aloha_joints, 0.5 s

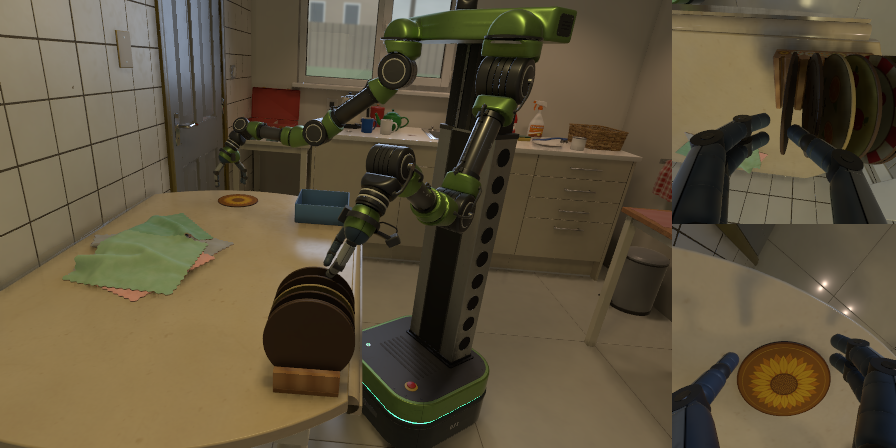R joints 53 44 48 35 -73 116, 526 -721 835, -2 0 -100, -99 -10 2, 100, tips 0 -59 145, 12 58 146, -12 58 147. L joints 17 26 99 -4 -82 -136, 671 350 960, 29 -31 -91, 62 78 -7, 18, tips 0 12 146, 12 -23 146, -12 -23 147. Torso joints 587. Base. Camera 1073 967 1342, -51 -78 -36, -85 52 6
[0.291, 0.447, 1.721, -0.077, -1.429, -2.377, 0.15, 0.000, 0.012, 0.146, 0.012, -0.023, 0.146, -0.012, -0.023, 0.147, 0.932, 0.772, 0.836, 0.608, -1.276, 2.025, 0.80, 0.000, -0.059, 0.145, 0.012, 0.058, 0.146, -0.012, 0.058, 0.147, 0.587, 0.000, 0.000, 0.000]

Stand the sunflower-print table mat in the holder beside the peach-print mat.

[0.298, 0.466, 1.782, -0.064, -1.509, -2.382, 0.15, 0.000, 0.012, 0.146, 0.012, -0.023, 0.146, -0.012, -0.024, 0.147, 0.930, 0.772, 0.793, 0.615, -1.239, 2.001, 0.79, 0.000, -0.059, 0.145, 0.012, 0.059, 0.146, -0.012, 0.058, 0.147, 0.587, 0.000, 0.000, 0.000]
